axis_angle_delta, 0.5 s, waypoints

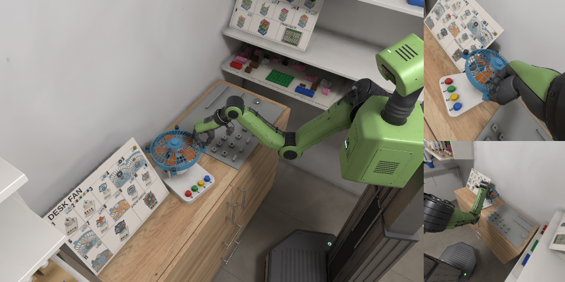R 611 -147 1003, 3 1 -100, 100 1 3, 7, tips 15 37 124, 24 58 125, 7 59 125, -11 43 55. Base. Camera 444 761 2041, 10 -66 -74, -99 -16 1

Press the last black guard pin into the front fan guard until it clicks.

position: 0.0 0.2 -1.0; rotation: 0.11 0.22 0.97 0.1; gripper: 0.0; thumb: 0.1 1.4 -0.5; index: -0.1 -0.8 -0.3; middle: 0.0 -0.7 -0.3; ring: 0.0 0.0 0.0
base: 0.0 0.0 0.0
